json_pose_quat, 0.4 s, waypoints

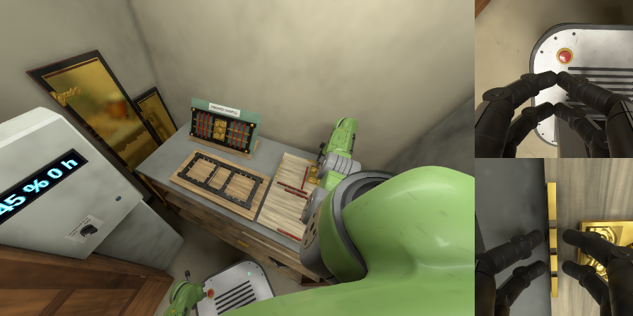R 425 -673 803, 0 0 -100, -66 75 1, 17, tips 18 -17 147, 18 16 146, -18 16 146, -18 -16 146. L 158 157 492, 0 0 -100, 0 -100 0, 0, tips 18 9 146, 18 -4 146, -18 -6 146, -18 7 146. Base. Head -22 50. Camera 103 -31 1501, 59 -24 -77, -38 -92 0
{"right": {"position": [0.425, -0.673, 0.803], "rotation": [0.001, 0.351, -0.936, -0.003], "gripper": 0.017, "thumb": [0.018, -0.017, 0.147], "index": [0.018, 0.016, 0.146], "middle": [-0.018, 0.016, 0.146], "ring": [-0.018, -0.016, 0.146]}, "left": {"position": [0.158, 0.157, 0.492], "rotation": [0.001, -1.000, 0.000, 0.001], "gripper": 0.000, "thumb": [0.018, 0.009, 0.146], "index": [0.018, -0.004, 0.146], "middle": [-0.018, -0.006, 0.146], "ring": [-0.018, 0.007, 0.146]}, "base": [0.000, 0.000, 0.000], "head": [-0.391, 0.879]}

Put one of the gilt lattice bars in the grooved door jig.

{"right": {"position": [0.425, -0.673, 0.796], "rotation": [0.001, 0.351, -0.936, -0.001], "gripper": 0.004, "thumb": [0.018, -0.009, 0.147], "index": [0.018, 0.009, 0.147], "middle": [-0.018, 0.011, 0.146], "ring": [-0.018, -0.011, 0.146]}, "left": {"rotation": [0.000, -1.000, 0.000, 0.001], "thumb": [0.018, 0.006, 0.145], "index": [0.018, -0.001, 0.145], "middle": [-0.018, -0.003, 0.144], "ring": [-0.018, 0.003, 0.144]}}
